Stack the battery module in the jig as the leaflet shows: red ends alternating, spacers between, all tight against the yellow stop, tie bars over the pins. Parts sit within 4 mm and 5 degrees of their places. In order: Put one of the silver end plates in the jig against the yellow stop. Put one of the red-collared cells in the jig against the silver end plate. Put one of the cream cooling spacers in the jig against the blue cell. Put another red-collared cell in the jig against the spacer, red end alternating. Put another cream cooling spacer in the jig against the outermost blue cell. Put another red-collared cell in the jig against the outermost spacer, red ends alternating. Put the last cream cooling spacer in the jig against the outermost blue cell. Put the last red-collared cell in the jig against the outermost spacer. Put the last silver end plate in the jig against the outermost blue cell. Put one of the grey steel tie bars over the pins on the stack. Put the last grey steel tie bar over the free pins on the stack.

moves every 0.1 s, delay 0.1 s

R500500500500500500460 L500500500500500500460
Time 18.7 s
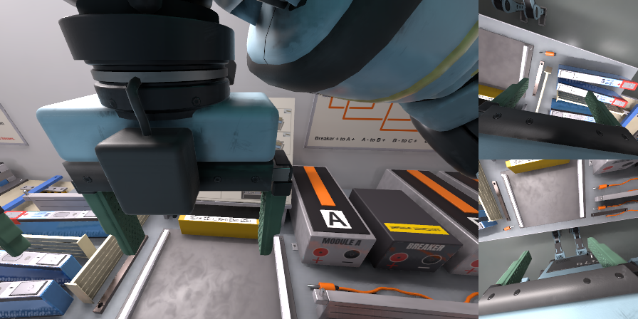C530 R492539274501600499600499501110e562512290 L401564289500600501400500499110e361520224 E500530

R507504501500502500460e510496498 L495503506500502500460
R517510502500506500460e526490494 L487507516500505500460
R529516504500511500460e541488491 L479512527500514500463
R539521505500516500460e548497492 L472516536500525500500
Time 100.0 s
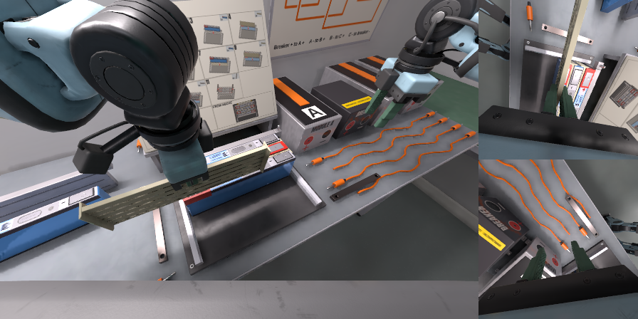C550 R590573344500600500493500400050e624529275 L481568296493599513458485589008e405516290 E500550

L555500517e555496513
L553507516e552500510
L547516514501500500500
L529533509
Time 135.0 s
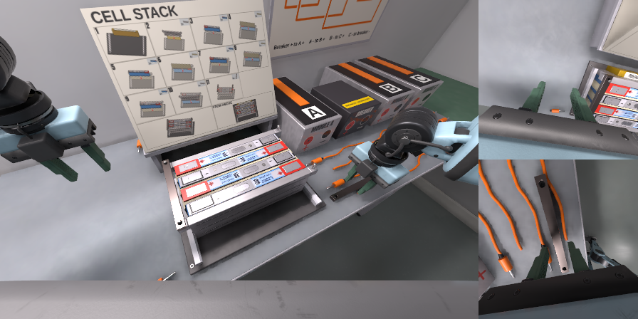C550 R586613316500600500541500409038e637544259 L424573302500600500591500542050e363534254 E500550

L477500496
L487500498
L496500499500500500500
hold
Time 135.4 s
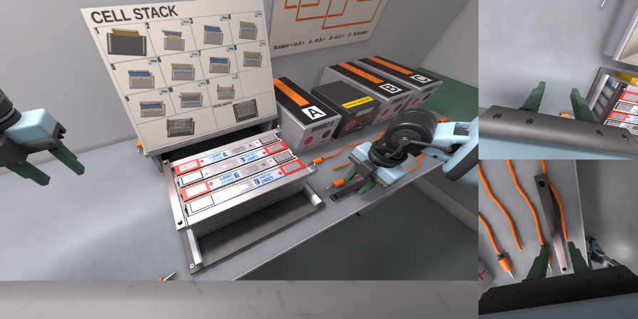C550 R586613316500600500542500409038e637544259 L411573300500600500591500542050e359536246 E500550

hold
hold
R498505499
R496510498
R497512498
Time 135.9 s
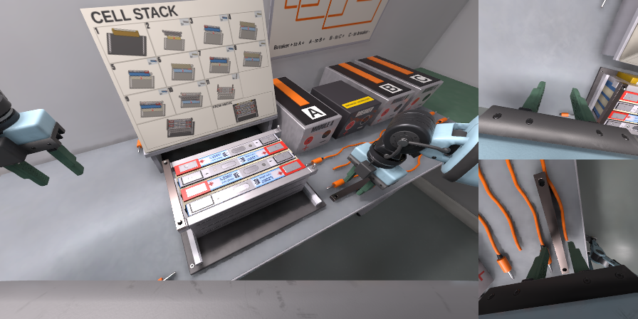C550 R586614316500600500542500409038e637544260 L411573300500600500591500542050e359536246 E500550

R499510499
R500510498499499500463 L500500501
hold
hold
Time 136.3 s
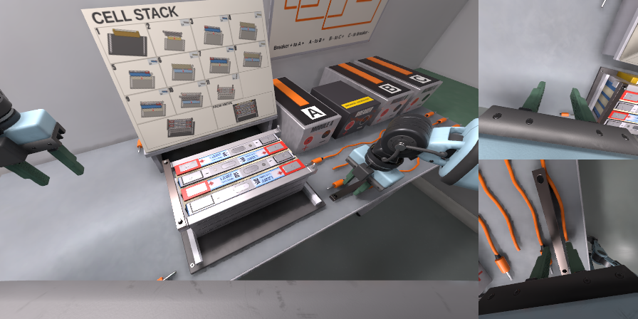C550 R586616316499600501542502409024e637545260 L411573300500600500591500542050e359536246 E500550

R500505499
hold
hold
hold
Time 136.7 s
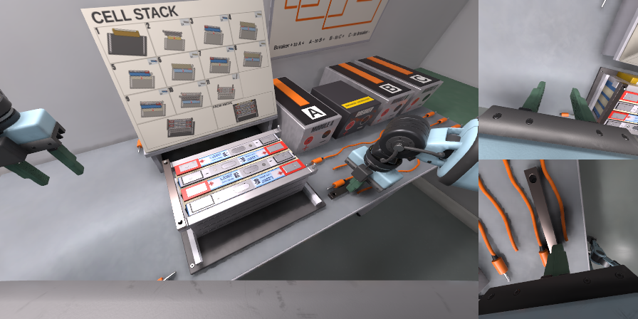C550 R585616316500600501542501409000e637545260 L411573300500600500591500542050e359536246 E500550

hold
R500498500
R500491500499502500500
R500487501500510500500
R501489500500519500500
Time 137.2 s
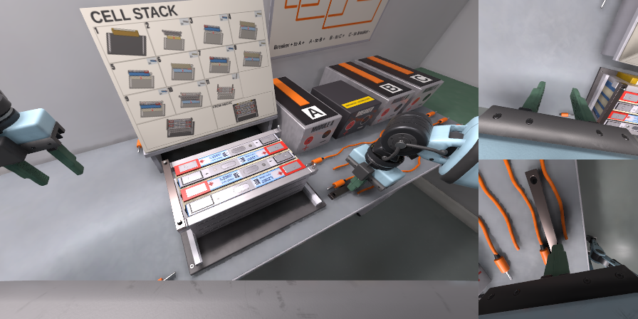C550 R585615316500600500541500409000e637545260 L411573300500600500591500542050e359536246 E500550

R502491500500525500500
R503492502500528500527e500495500
R504494503500531500500e500494500
R505495504500534500500
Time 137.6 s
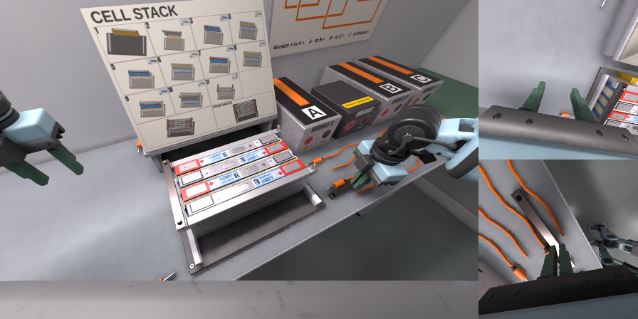C550 R586610316500600500503500400013e637543259 L411572300500600500591500542050e359536246 E500550

R506496504500536500500
R507498504501538501500
R507498504501540501500
R507499504500541500500
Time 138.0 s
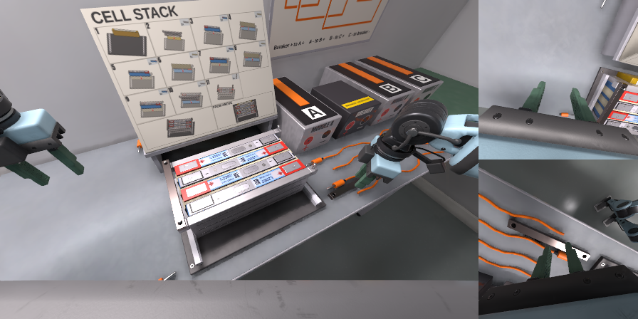C550 R589609318500600500450500414027e637543259 L411573300500600500591500542050e359536246 E500550

R507500505500541500500
R507500505500542500500e500497500
R507500505500543500500
R507500505500542500500
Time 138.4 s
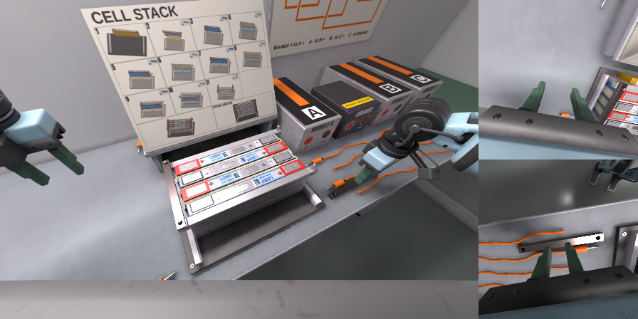C550 R592609320500600500409500459027e637543259 L411573300500600500591500542050e359536246 E500550

R507501504500542501500
R507500504501541501500
R507500504501540500500
R507501504500539500500e499498502
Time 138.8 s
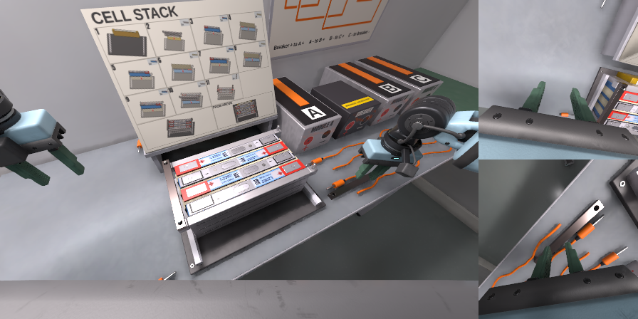C550 R595609322500600500402500519027e637544258 L411573300500600500591500542050e359536246 E500550

R507503504500537500500e499497502
R506503505500535500500
R505505504500533500500
R504507502500530501500
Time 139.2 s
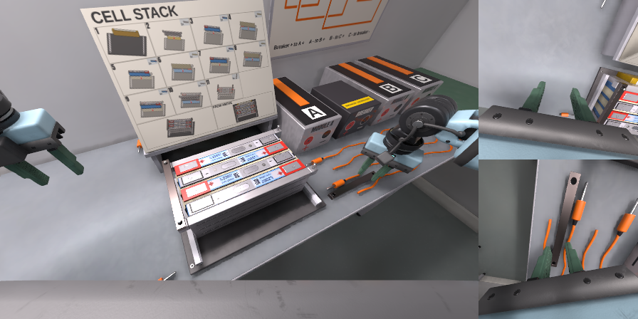C550 R598610324500600500427500568027e637543259 L411573300500600500591500542050e359536246 E500550

R502507501500526500500
R501507501500522500500
R500505500500513500500
R500502500500505500500
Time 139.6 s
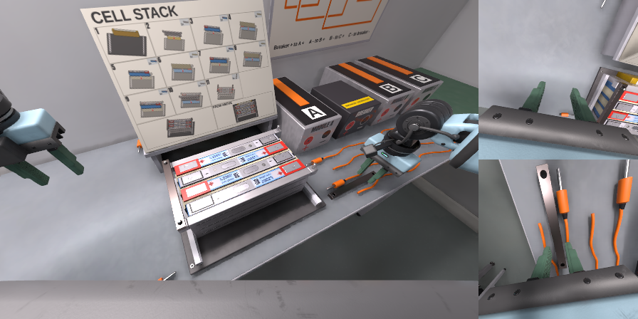C550 R599613325500600499455500590027e637545259 L411573300500600500591500542050e359536246 E500550

hold
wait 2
R497505499
R495511497500501500500
R496513498
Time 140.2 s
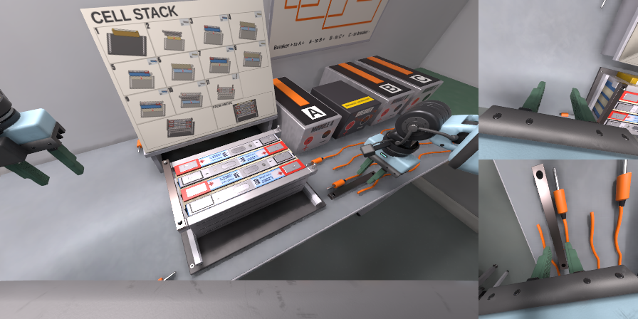C550 R598614324500600500457500590027e637545259 L411573300500600500591500542050e359536246 E500550

R499510499
R500506500
hold
hold
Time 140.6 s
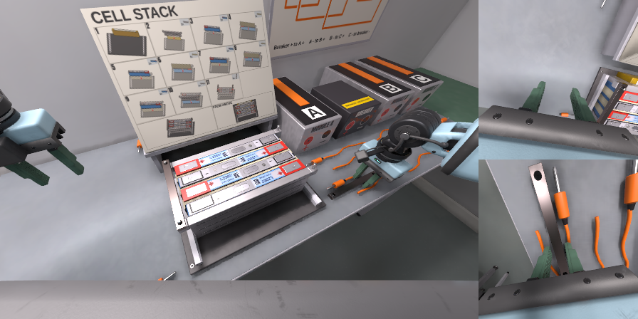C550 R597618324500600499458501591027e637546260 L411573300500600500591500542050e359536246 E500550

R500500500501500500473
hold
R500500500500500500500
hold
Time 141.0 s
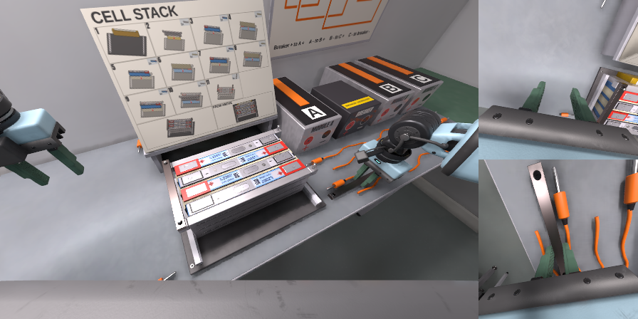C550 R597618324500600500458500591019e637547259 L411573300500600500591500542050e359536246 E500550

hold
hold
R500488500500496500500
R500475500500490500500
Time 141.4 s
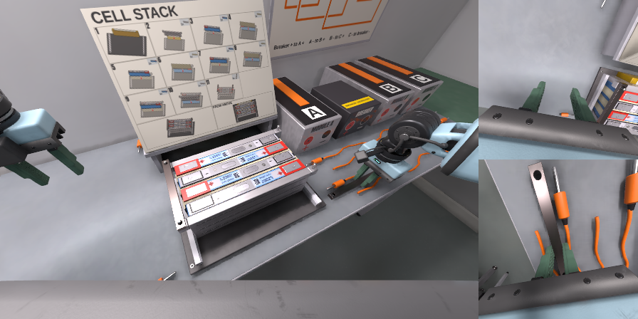C550 R597618324500600500457500590018e637546260 L411573300500600500591500542050e359536246 E500550

R497460501500484500500e502485497
R492453502500479500500e499483502
R483452506500476500500e494485510
R474456509499474500500e489484517
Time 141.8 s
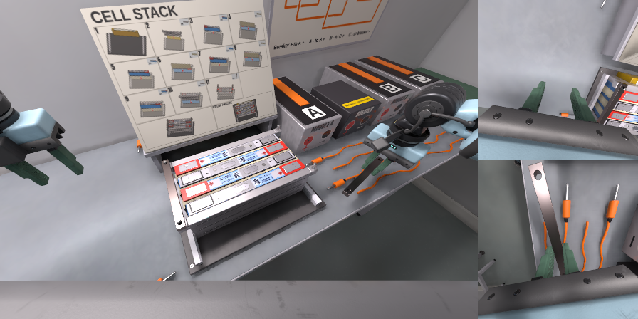C550 R595601325500600500435500576018e637541259 L411572300500600500591500542050e359536246 E500550

R466463512499472500500
R461469515500471500500
R457477515500471500500
R455480516500471500500
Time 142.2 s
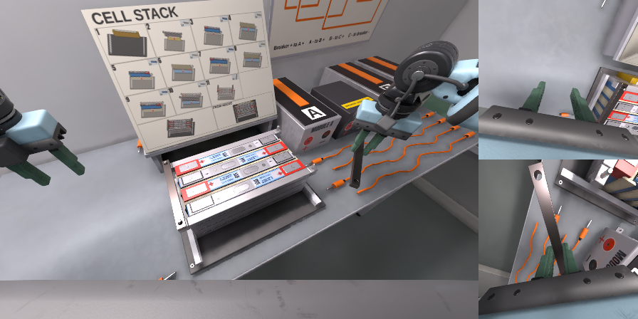C550 R582588329500600500412500548018e630536269 L411573300500600500591500542050e359536246 E500550

R453485516500471500500
R452488517500471500500
R452490517500472500500e464493529
R452491517500474500500e461491527
